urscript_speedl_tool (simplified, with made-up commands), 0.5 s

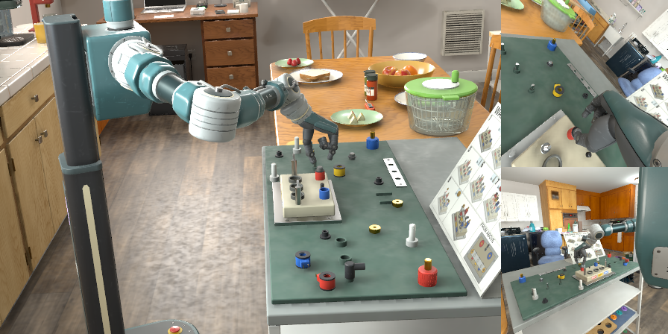R 150 639 1682, 3 100 1, 94 -3 33, 18, tips 15 24 125, 15 70 125, 6 44 70, -10 40 64, -22 40 57. Base. Camera 1548, -2 36 93, 100 5 0

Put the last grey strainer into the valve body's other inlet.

speedl(in_tool([0.145, 0.147, 0.002, 0.02, 0.02, 0.00]), a=5)
rq_move(209)
set_thumb([0.000, 0.000, 0.000])
set_index([0.000, 0.000, 0.000])
set_middle([0.001, -0.001, 0.004])
set_ring([0.000, 0.000, 0.003])
set_little([0.000, -0.001, 0.003])
set_base([0.000, 0.000, 0.000])
